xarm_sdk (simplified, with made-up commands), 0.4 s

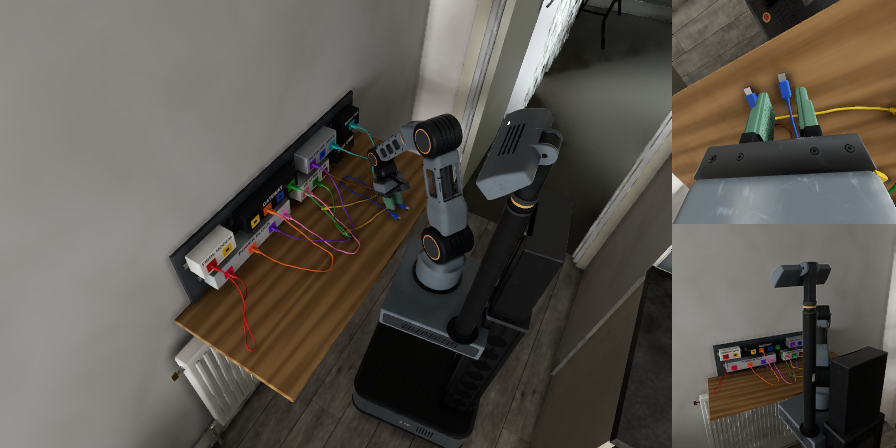R 276 -197 967, -39 16 -91, 40 92 -1, 29. Base. Camera 32 859 2099, 26 -59 -76, -91 -40 0
arm.set_servo_cartesian([276.2, -197.0, 967.0, -179.5, -24.6, 156.4])
arm.set_gripper_position(261)
base.move(0.0, 0.0, 0.0)

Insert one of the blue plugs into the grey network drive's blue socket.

arm.set_servo_cartesian([275.6, -198.3, 949.2, -179.9, -23.4, 159.4])
arm.set_gripper_position(233)
base.move(0.2, 0.0, 0.0)
